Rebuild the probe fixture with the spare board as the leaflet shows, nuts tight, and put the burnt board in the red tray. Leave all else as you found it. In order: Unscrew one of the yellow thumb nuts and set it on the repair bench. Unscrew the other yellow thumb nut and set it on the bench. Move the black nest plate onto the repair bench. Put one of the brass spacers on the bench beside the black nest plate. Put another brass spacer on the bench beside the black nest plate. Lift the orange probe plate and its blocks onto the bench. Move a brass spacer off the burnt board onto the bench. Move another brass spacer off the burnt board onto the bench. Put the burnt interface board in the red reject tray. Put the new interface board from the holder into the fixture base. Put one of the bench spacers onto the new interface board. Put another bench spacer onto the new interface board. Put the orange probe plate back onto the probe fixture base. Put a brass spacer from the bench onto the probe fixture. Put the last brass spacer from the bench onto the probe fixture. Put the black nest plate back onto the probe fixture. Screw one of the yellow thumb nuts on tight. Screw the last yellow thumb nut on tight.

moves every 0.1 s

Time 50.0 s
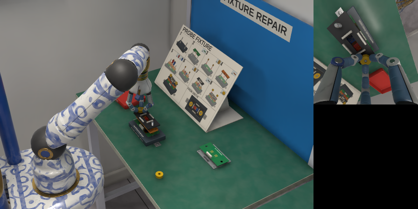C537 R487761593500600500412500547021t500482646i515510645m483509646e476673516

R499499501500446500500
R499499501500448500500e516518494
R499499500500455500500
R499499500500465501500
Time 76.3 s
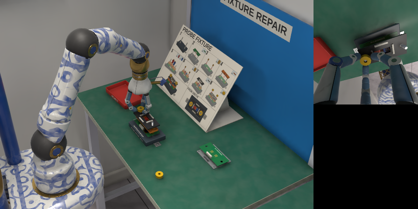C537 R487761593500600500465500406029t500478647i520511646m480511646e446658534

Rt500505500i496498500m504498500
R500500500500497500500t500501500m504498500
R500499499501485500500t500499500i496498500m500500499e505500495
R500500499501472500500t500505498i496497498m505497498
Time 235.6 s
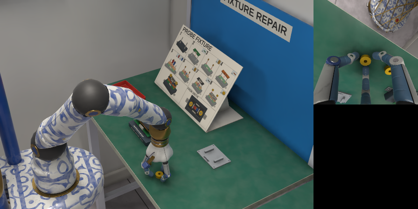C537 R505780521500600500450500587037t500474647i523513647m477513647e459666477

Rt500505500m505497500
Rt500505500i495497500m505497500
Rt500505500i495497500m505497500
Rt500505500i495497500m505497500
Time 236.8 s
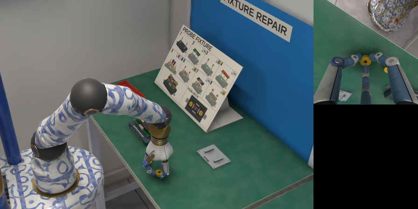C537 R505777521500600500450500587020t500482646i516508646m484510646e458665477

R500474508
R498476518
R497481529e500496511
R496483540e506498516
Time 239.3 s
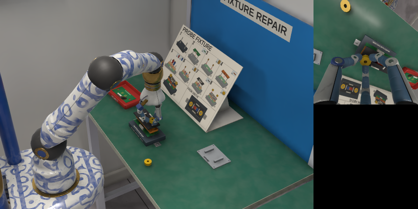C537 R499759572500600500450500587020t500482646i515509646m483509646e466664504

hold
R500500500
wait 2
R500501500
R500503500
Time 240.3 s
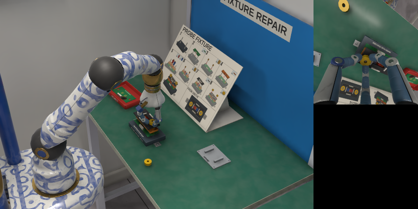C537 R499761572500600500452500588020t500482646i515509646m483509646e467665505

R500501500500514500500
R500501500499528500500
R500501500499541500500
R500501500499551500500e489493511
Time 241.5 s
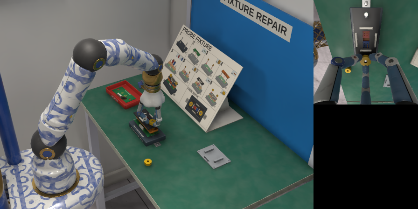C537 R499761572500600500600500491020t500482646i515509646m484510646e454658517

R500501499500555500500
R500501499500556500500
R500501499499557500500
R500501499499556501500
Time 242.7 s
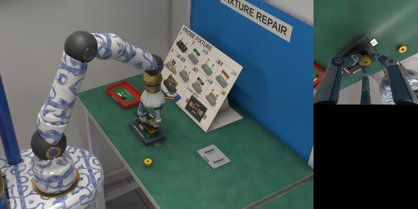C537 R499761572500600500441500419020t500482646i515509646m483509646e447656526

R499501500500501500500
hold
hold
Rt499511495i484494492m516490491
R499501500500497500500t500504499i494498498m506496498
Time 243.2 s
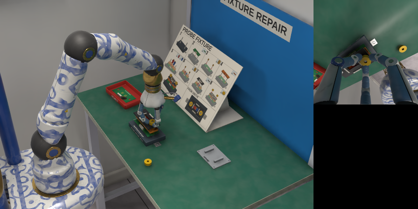C537 R499761572500600500441500419020t500482646i515509646m483509646e447656526

R499501500500485500500t500499500i501500500m499500500
R499501500500471500500t500499500i501500500m499501500
R499501500500457501500t500498500i502501500m499501500
R499501500500447501500i502501500m498502500e508502492
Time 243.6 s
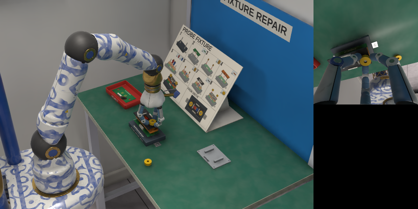C537 R499761572500600500476500403025t500479647i517510647m482510647e448656525

R500501500501442500500t500495500i506503500m496503500
R500500500501442500500t500493500i506503500m496503500
R500500500500443500500t500493500i504502500
R501500500501443500500
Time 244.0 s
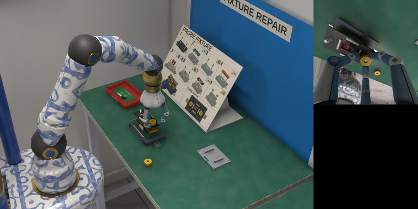C537 R499761572500600500560500420036t500473647i523513647m478513647e451657521

R500500500501442500500t500500499
R500500500501442500500t500502500e509502490
R500500500500442500500
R501499499500442500500
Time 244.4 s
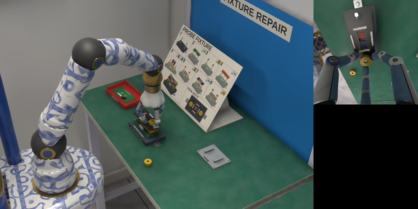C537 R499761572500600500600500495036t500473646i523513647m477513647e454657518

R500499500500443500500
R500500500501442501500e511505488
R500500500501442501500
R500500500501442500500
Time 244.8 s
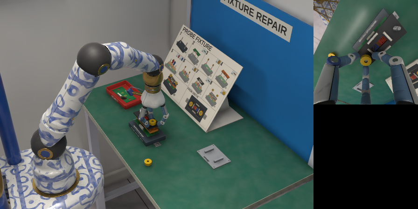C537 R499761572500600500568500573036t500474647i523513647m477513647e458659513

R500500500500442500500e513508487
R500500500500442500500
R500500500501442500500
R499500500501442500500e516510485
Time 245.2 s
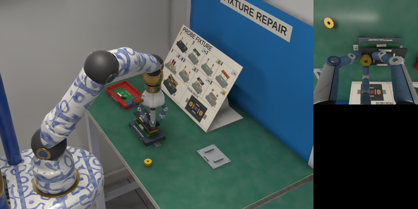C537 R499761572500600500487500599036t500474647i523513647m477513647e464663508

R500500500500442500500
R501500500500443500500
R500499501501443500500
R500499500501443500500e518518485
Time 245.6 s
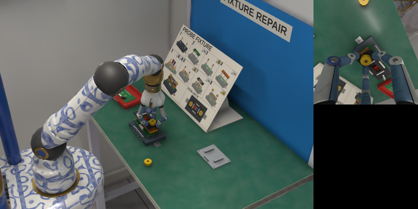C537 R499761572500600500416500554036t500474647i523513647m477513647e471668502

R500500500501442500500
R500500500500444500500
R500500500500453499500
R500500500501465500500
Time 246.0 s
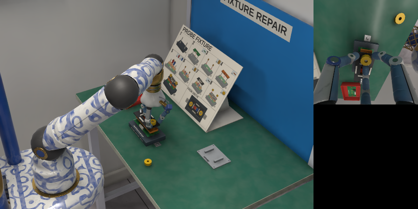C537 R499761572500600500403500476036t500474646i523513647m477513647e478676497

R499500500500480500500
R500500500500494500500
hold
R500500500
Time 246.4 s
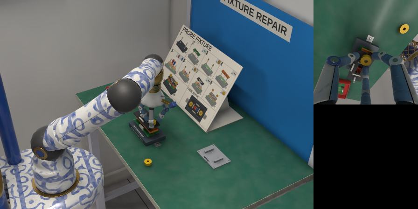C537 R499761572500600500409500459036t500474646i523513647m477513647e480678496

Rt500503500i497499500m503498500
Rt500505500i495498500m505497500
R500500500500501500500
Rt500505500i495497500m505497500
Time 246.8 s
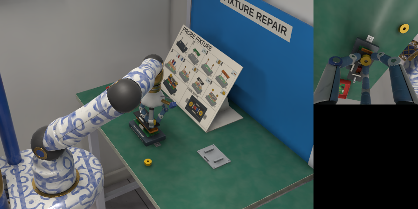C537 R499761572500600500409500460030t500477647i520512647m480511647e480678496

R499500500500501500500t500505500i496497500m505497500
Rt500505500i500499500m505497500
R500500500500503500500t500502499i496498498m504498498
R500500500500514500500t500506496i490495495m508496495e498497501
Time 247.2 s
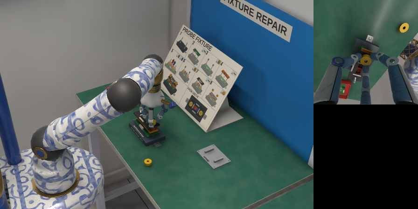C537 R499761572500600500407500462024t500480647i518510647m484510648e479677496

R500500499500528500500t500509495i486493493m512493493
R500500499499542500500t500507497i488495495m509494495
R500499500499553500500t500507497m510493495
R500499500500557500500t500508497i488495495m512493494e484483512
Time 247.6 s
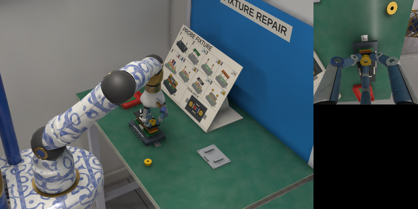C537 R499761572500600500400500510022t500481646i517509646m484509647e474671500

R500500500500557500500t500510496i486494493m513492493
R500500500499558500500
R500499500499558500500
R500499500500557500500i486494493e485489513
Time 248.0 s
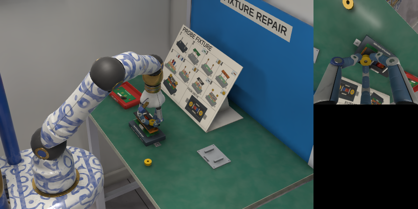C537 R499761572500600500453500588021t500481646i517509646m484509646e467664506

R500500500500558500500
R500500500499558500500
R500500500499557500500
R500500500500557500500
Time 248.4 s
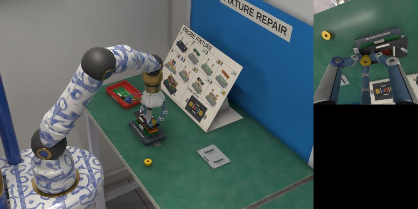C537 R499761572500600500537500593021t500481646i517509646m484509646e460660512

R500500500500558500500e490495509
R500500500499558500500
R501500500499557500500
R501500500500557500500
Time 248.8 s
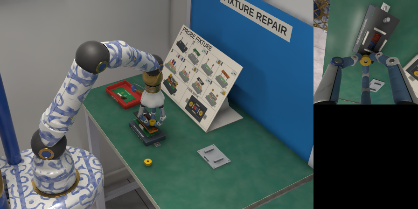C537 R499761572500600499595500531021t500481646i517509646m484509646e456658516

R500500499500558500500i486495494m513491493
R500500500500559500500
R500500500499558500500e494498507
R500500500499557500500
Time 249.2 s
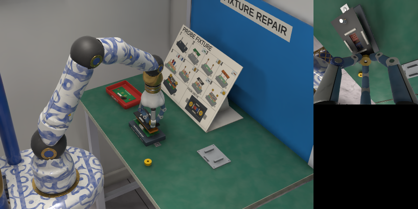C537 R499761572500600500584500446021t500481646i516509646m484509646e452657520

R500500500499557500500
R500500500499558499500
R500500500500558499500
R500500500500558500500
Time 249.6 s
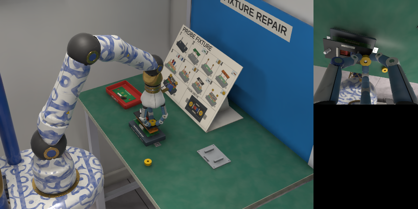C537 R499761572500600500513500401021t500481646i516509646m483509646e449656524

R500500500499556500500
R500500500499547500500e498500503
R500500500500535500500
R500500500500519500500
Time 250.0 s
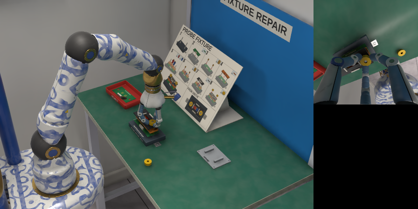C537 R499761572500600500446500416021t500481646i516509646m483509647e448656525

R500500500500507500500t500508496i489496495m512493494
Rt500507497i490497496m510494495
hold
Rt500505498i493498497m508496496
Rt500502499i498499499m503498499
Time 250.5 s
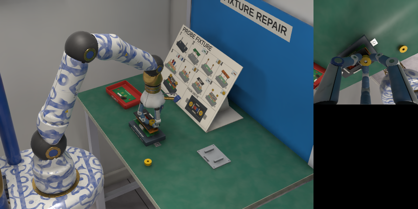C537 R499761572500600500441500419022t500481646i516510646m483509647e447656525

R500500500500497500500t500499500i501500500m499500500
R500500500500486500500t500499500i501500500m499500500
R500500500500472500500t500498500i501501500m499501500
R500500500500458500500t500498500i502501500m499502500
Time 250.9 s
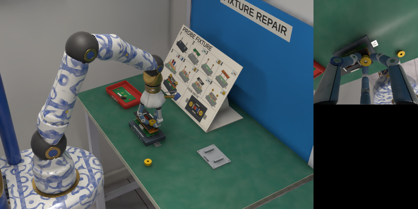C537 R499761572500600500460500409025t500479646i518511647m481509647e448656525

R500500499500447500500t500494500i505503500m495504500
R500499500501443500500t500495500m495504499
R500499500501443500500t500495501m496503500
R500500500501443500500m499501500e508501491
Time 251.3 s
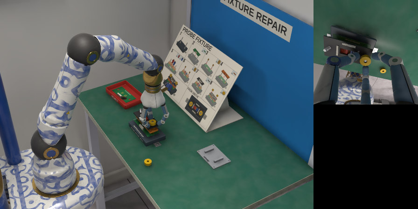C537 R499761572500600500540500408036t500474646i522513647m477513647e450656523

R500500500501443500500i501500500
R500500500501442500500
R500500500500442500500
R500500500500442500500
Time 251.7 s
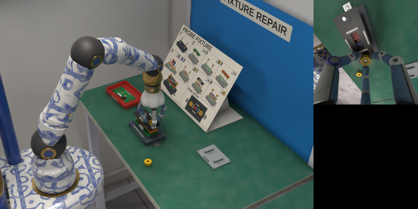C537 R499761572500600500596500472037t500473647i523513647m477513647e453657519

R500500500501443500500e509504489
R500500500501443500500
R500499499500442500500
R500499500500442500500
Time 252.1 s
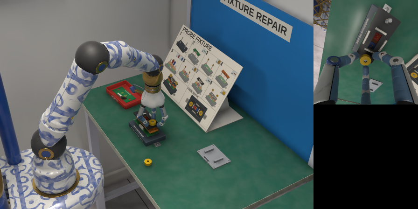C537 R499761572501600500589499546037t500473647i523515647m477513647e457658515

R500500500500443500500e513507488
R500500500500443500500
R500500500500443500500
R500500500501443501500
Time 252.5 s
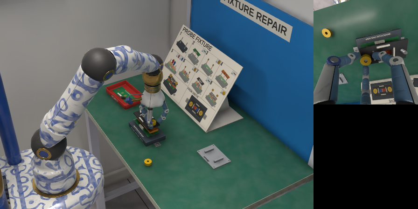C537 R499761572500600500522500598037t500473647i523513647m477513647e462661510

R500500500501442501500e517511485
R500500500501443500500
R499500500500443499500
R499500500500442499500e517515486
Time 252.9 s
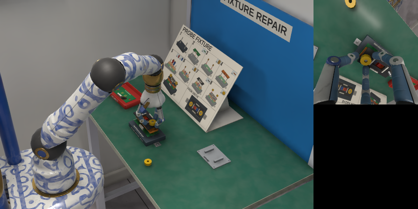C537 R499761572500600500431500572037t500473647i523513647m477513647e469666504

R500500500500443500500
R501500500500443500500
R500499500501444500500
R499499499501453500500
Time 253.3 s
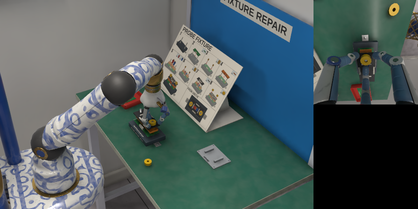C537 R499761572500600500400500495037t500473647i523513647m477513647e476674498

R500500499500465500500e512514493
R500500501500481500500
hold
R499500500
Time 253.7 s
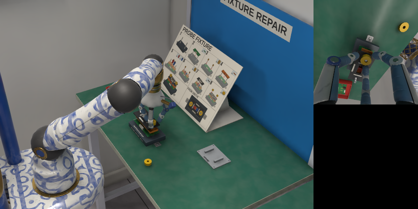C537 R499761572500600500407500463037t500473647i523513647m477513647e480677496

R500500500500500500500
hold
hold
Rt500503500i497498500m503498500
R499500500500501500500t500506500i495497500m505497500
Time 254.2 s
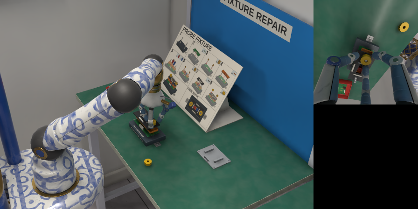C537 R499761572500600500407500463036t500474647i523513647m477513647e480678496

hold
R500500499500501500500t500506500i495497500m505497500
R500500499500501500500t500506500i495497500m505497500
R500500500500503500500t500501500i495497500m505497500
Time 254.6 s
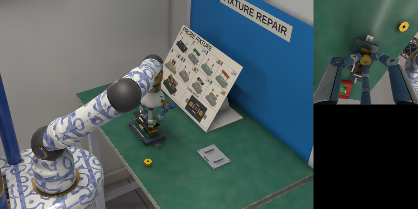C537 R499761572500600500407500464024t500480647i517510647m482510647e479677496

R499500500500514500500t500502499i498499499m502499499
R499501500499528500500t500507497i493496496m507496496
R500501500499542500500t500511495i488494494m511493494
R500500500500552500500
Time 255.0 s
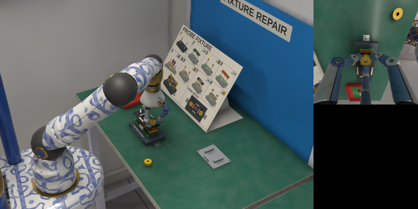C537 R499761572500600500400500503022t500480647i517509647m484510647e476673499

R500500499500556500500t500511495i487494494m511493494e484485511
R500500499499557501500t500512495i486493493m512492493
R499500500499558501500m513491493
R499500500500558500500
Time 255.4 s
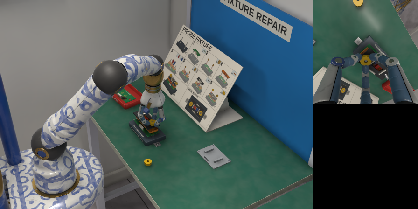C537 R499761572499600500437500577021t500481647i516509646m484509646e469666504

R500500500500558499500e485487513
R500500500499558500500
R500500500499558500500
R500500500500557500500
